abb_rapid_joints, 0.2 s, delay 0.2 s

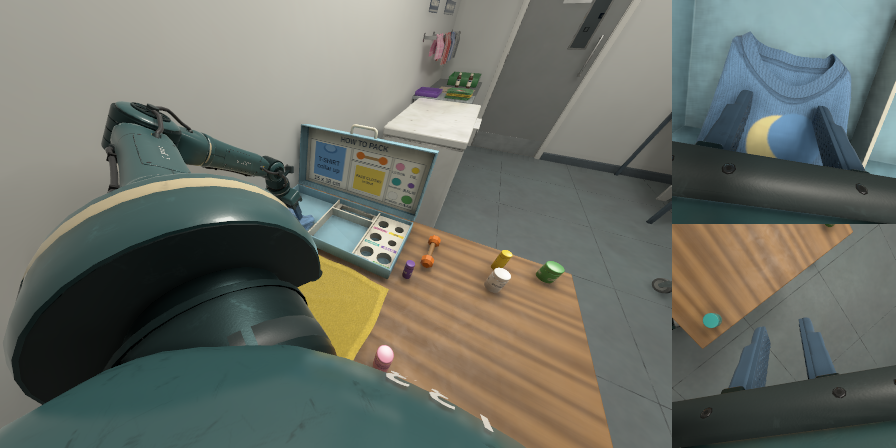R joints 111 59 -91 102 -74 77 -48, 500 -221 359, 31 34 -89, 94 0 33, 29. L joints 45 99 -82 82 -78 39 6, 304 670 52, 24 12 -96, 43 -90 -1, 59. Torso joints 425. Base. Head 55 42. Camera 77 69 560, 43 61 -67, 82 -57 0
T_ROB_R: MoveAbsJ [111.1,58.6,-90.8,102.1,-74.5,76.9,-48.1], vmax, fine, tool0;
T_ROB_R: g_MoveTo 29.5;
T_ROB_L: MoveAbsJ [44.7,99.1,-82.4,82.0,-78.4,39.2,5.7], vmax, fine, tool0;
T_ROB_L: g_MoveTo 59.1;
Set_torso [425.5];
Set_base [0.0,0.0,0.0];
Set_head [55.0,42.0];

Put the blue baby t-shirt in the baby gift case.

T_ROB_L: MoveAbsJ [44.1,97.8,-83.2,80.7,-77.9,37.9,5.2], vmax, fine, tool0;
T_ROB_L: g_MoveTo 56.1;
Set_base [-0.1,0.0,0.0];
Set_head [54.9,42.0];
